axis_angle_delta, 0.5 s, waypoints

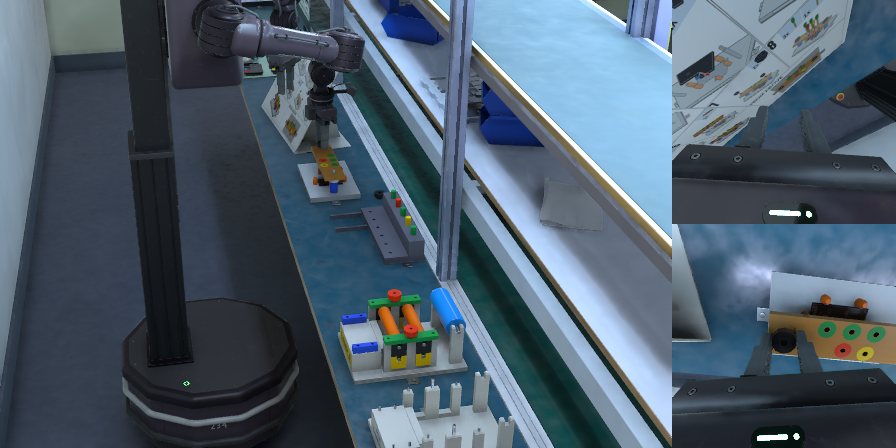R 361 77 92, 0 0 -100, 20 -98 0, 28. L 301 345 158, 0 0 -100, -64 -76 0, 37. Base. Camera -104 -2467 1238, 17 86 -48, 98 -20 0

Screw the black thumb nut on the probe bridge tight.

right position: 0.0 0.0 0.1; rotation: -0.09 0.08 -0.99 0.6; gripper: 4.3
left position: 0.0 0.0 0.0
base: 0.0 0.0 0.0
